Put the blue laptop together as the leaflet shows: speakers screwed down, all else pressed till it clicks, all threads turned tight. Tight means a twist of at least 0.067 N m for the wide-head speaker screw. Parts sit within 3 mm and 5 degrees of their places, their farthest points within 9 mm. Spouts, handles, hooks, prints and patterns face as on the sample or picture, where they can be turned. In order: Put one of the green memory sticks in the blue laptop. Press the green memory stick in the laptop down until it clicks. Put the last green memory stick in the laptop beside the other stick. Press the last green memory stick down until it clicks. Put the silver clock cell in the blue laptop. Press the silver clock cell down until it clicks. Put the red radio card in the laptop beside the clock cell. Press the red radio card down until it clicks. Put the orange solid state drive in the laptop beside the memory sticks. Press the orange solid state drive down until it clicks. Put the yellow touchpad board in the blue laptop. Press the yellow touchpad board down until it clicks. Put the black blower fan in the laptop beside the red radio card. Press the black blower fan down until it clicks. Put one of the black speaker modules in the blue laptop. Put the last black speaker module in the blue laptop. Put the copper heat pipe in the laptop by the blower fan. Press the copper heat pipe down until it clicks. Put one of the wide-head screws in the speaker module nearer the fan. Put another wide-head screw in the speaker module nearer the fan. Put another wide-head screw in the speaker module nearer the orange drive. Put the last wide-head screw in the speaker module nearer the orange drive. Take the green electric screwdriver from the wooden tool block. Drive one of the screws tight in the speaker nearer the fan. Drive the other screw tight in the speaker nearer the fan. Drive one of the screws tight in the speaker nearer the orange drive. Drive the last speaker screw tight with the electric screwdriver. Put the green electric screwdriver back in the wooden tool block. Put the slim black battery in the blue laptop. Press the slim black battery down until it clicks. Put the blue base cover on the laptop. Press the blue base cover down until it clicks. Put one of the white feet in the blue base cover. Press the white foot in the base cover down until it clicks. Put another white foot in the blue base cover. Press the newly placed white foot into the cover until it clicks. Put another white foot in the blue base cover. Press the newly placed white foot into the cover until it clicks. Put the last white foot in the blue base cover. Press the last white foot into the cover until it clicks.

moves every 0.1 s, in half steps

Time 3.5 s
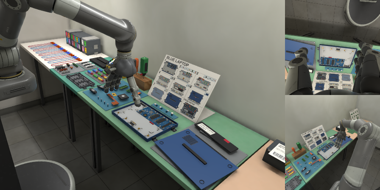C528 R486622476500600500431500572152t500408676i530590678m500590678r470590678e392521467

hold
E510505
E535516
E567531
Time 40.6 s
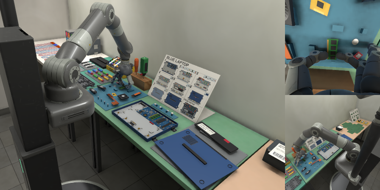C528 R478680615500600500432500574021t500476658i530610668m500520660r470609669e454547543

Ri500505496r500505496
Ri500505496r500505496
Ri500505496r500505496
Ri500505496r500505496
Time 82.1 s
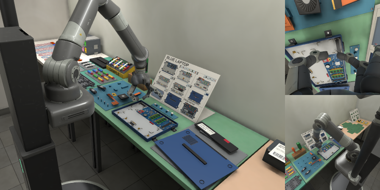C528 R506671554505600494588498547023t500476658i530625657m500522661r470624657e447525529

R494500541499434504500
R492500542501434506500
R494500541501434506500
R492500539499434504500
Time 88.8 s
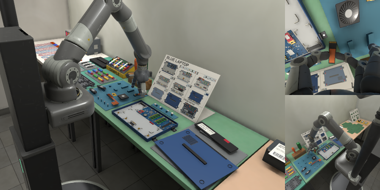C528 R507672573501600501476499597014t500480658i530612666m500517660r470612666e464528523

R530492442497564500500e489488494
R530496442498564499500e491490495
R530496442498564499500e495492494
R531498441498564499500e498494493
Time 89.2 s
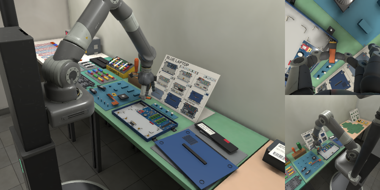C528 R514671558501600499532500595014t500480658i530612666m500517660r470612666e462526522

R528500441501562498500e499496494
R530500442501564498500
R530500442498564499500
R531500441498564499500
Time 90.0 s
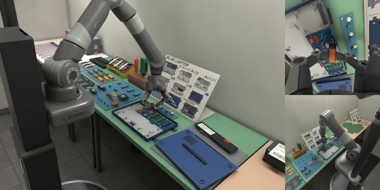C528 R527671534502600498595498531014t500480658i530612666m500517660r470612666e464526520

R529502439501564498500
R528502441501564498500
R530504442500564497500
R530506442500562497500e514518511
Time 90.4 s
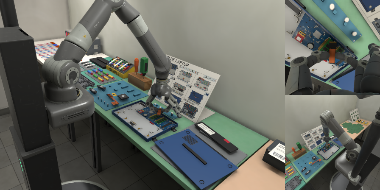C528 R533671521503600497598497480014t500480658i530612666m500517660r470612666e467528521

R530506442501562496500e517520511
R530508442501562496500e519522508
R528510448501556496500e521522506
R522512459500546497500e519522505
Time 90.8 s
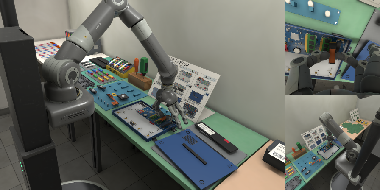C528 R541673507504600496574495433014t500480658i530612666m500517660r470612666e472532522

R512518474501530498500e516520505
R505522486501514498500
R502514494
hold
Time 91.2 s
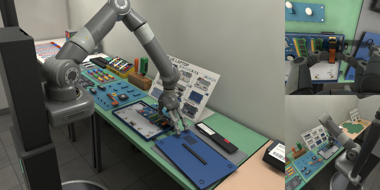C528 R543677503504600496564495423014t500480658i530612666m500517660r470612666e475536523

R500500500
R500500500500500500500
Ri500504497r500504497
Ri500505496r500505496
Ri500505496r500505496
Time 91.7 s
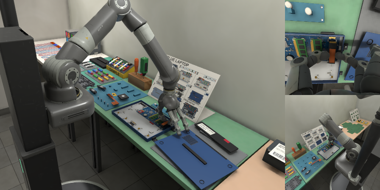C528 R543677503504600496564495423014t500480658i530616663m500517660r470616663e475536523

Ri500505496r500505496
hold
hold
Ri500502499r500502499
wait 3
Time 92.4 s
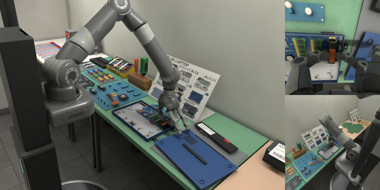C528 R543677503504600496564495423014t500480658i530621659m500517660r470621660e475536523

R500508503499500502500
R500516503
R500518503
R500512500
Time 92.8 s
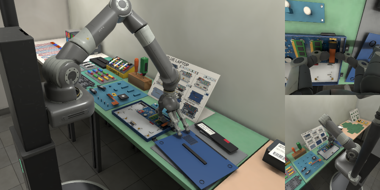C528 R543680503503600496564495423014t500480658i530621660m500517660r470621660e476538524

R500506500
Ri500504496r500504497
Rm500495498
Ri500503498r500504497
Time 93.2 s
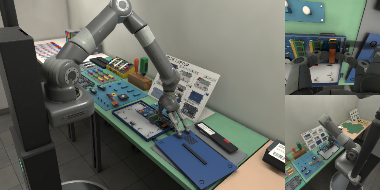C528 R543680503503600496564494423014t500480658i530624657m500517660r470625657e476538524

Rt500504498i500501500m500496498r500501499
Rt500501499i500498502m500499499r500499501
Rt500499500i500498501m500501500
Rt500497500i500502498m500502500
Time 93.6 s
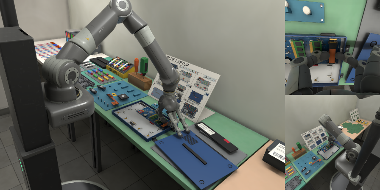C528 R543680503503600496564494423015t500480658i530622660m500517659r470624658e476538524

Ri500503497
Rt500498500i500504496
Ri500503497m500502501
Ri500503497m500503501
Ri500503497
R500500500m500504502
R500496500i500505496
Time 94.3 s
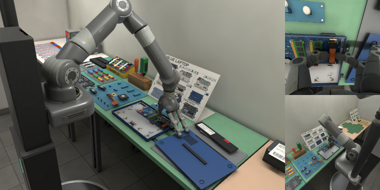C528 R543680503503600496564495423018t500477657i530620661m500518659r470624657e476538524

R500492500
R500490500i500504496
Ri500501499m500500499
Rm500499499
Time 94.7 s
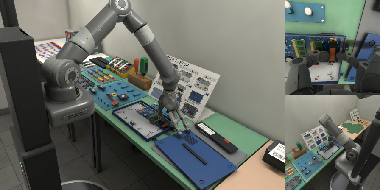C528 R543679503503600496564495423021t500477658i530624657m500521661r470624657e475537524

hold
hold
R500498497500512500500t500501500
R498498493500524500500
R495500491500540500500
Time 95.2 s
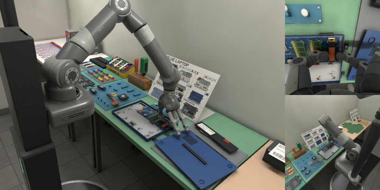C528 R543678503503600496559495419020t500477658i530624657m500521660r470624657e475538525

R493500489500554503500
R493500487499560502500
R494500485498562499500
R491498485498562499500
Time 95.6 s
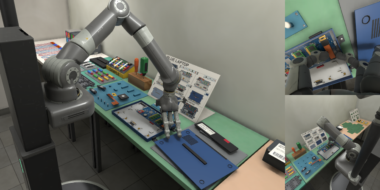C528 R541678500500600495521495402020t500478657i530624657m500521660r470624657e473542530

R491498485499560502500
R493500489499554502500
R495502491497546500500
R496502492498532499500
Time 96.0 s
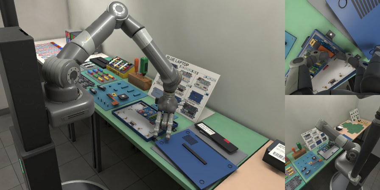C528 R539678497498600494477494403020t500478657i530624657m500521660r470624657e472547534

R498506496498518499500
R500508497500508500500
R500508500500502500500
R500508500
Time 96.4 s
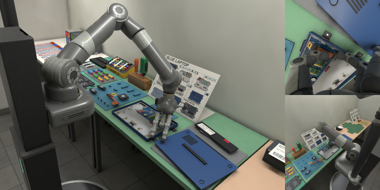C528 R539679497497600494465493407019t500478657i530624657m500521660r470624657e472548535

R500512500t500499501
R501516498
R500518497t500498503
R498520496t500497504
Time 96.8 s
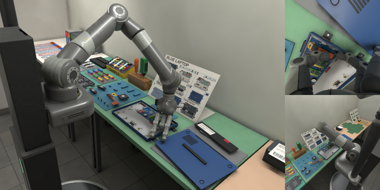C528 R539680497498600495465494407017t500480654i530624657m500521660r470624657e472549535

R498524496t500496505
R498528496t500495506
R499530494t500494508
hold
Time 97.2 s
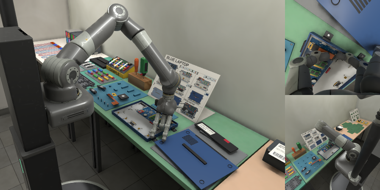C528 R539681497499600495465495407017t500480653i530624657m500521659r470624657e473549535

Rt500493510m500499501
Rt500492510
Rt500491511
R498528493t500490512m500498501
R498516493t500489512
R499500494t500489512e495510509
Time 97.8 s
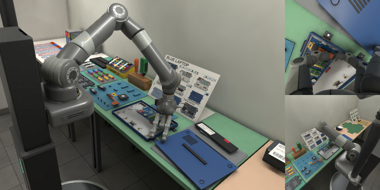C528 R539680497499600495465495407017t500480655i530624657m500520661r470624657e472548534

R500480497t500489511
R500462500m500501499
R500460500t500497501
R498470499t500505494
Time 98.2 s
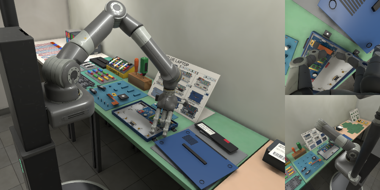C528 R539674497498600494465494407026t500470666i530624657m500520660r470624657e469545534

R499486502t500507492
hold
Rt500503497
R501500498
hold
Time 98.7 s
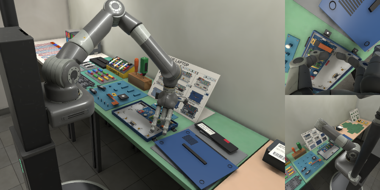C528 R539671497497600494465493407020t500477658i530624657m500520660r470624657e468544534

hold
R491502508502488501500t500504499m500495500
R481500521502474501500
R470498535500458503500t500504500m500495500
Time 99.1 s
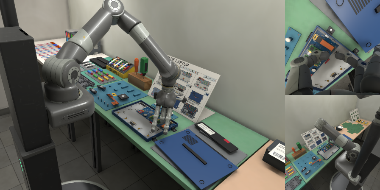C528 R536671500497600494478493403013t500480658i530624657m500516660r470624657e467542534

R460498548502444504500t500504500m500497500
R455498554503438502500t500499500m500499500
R454498556503436502500t500504497i500497502m500492496r500499501
R453498557502434504500t500502500i500500499m500499500r500500499
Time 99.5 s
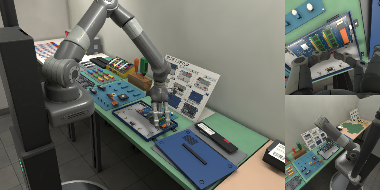C528 R526671512498600495526495404006t500483657i530622659m500511658r470624658e459534532

R454500556502434504500t500504498i500499501m500494497r500499501
R454500556503434502500t500501501i500503498m500503502r500502498
R454500556503434502500t500500501
R454500556502436504500r500503497
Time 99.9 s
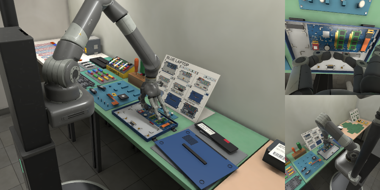C528 R516671524499600495571497429006t500484658i530625656m500513660r470623659e453528529

R454500556502436504500r500503497e478482493
R454498556503436502500e476482492
R454500553503436502500e482484491
R453500554502434504500
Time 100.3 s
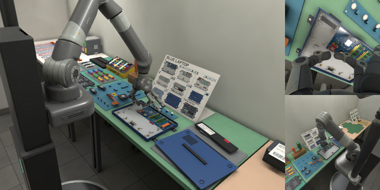C528 R506671536499600496596500473007t500484658i530625657m500514660r470622659e448524527

R454500556502434504500
R454500556503436502500
R454500556503436502500
R454500556502434501500
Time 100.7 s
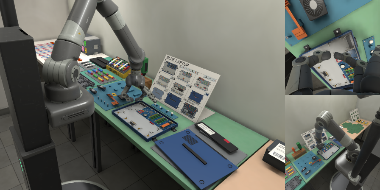C528 R496671549499600497597502523007t500484658i530625657m500514660r470622659e445521526

R454500556502434501500
R454498556503434502500
R455500554503436502500
R455502554502436501500
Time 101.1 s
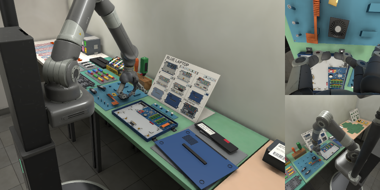C528 R486671561499600498573502568007t500484658i530625657m500514660r470622659e443521526

R454502556502434501500
R453504554503434500500
R455506554503436500500e489508511
R454506556502436501500e491512515
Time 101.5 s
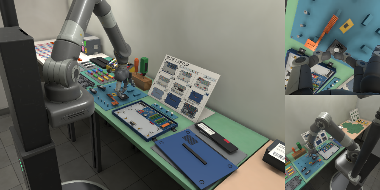C528 R475672573500600499531501595007t500484658i530625657m500514660r470622659e441522528

R453508557502436501500
R455510554502434501500
R457510552503436500500
R459508549503444500500
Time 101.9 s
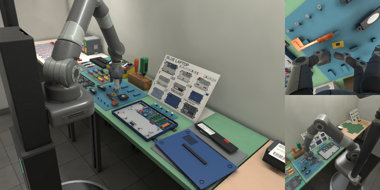C528 R467674584500600500487500599007t500484658i530625657m500514660r470622659e440525531

R464508540500452500500
R477506530500466500500
R486504517503478500500
R494502508
